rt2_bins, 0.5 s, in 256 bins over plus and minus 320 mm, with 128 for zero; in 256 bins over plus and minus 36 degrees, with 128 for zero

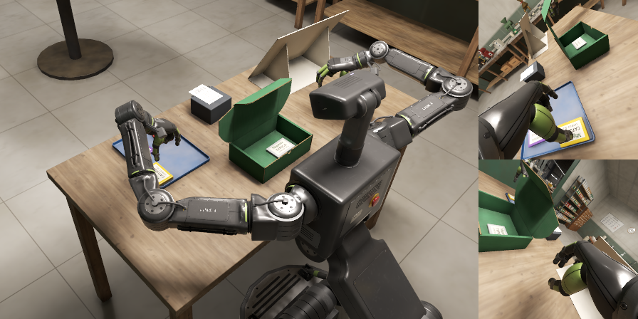R 378 -422 959, 26 20 -94, 72 61 33, 30, tips 15 24 125, 24 69 125, 6 70 125, -10 40 67, -21 39 60. L 517 220 930, -3 -2 -100, -12 99 -2, 52, tips 15 -1 125, 15 -92 125, 6 -43 74, -10 -40 66, -21 -39 60. Base. Camera -378 849 1921, 49 -53 -69, -70 -71 5

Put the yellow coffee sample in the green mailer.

0 128 128 128 128 128 128 175 128 128 128 128 128 128 128 128 128 128 128 128 128 128 128 140 137 105 129 122 105 116 128 128 128 128 128 128 128 128 128 128 128 128 128 128 128 128 128 128
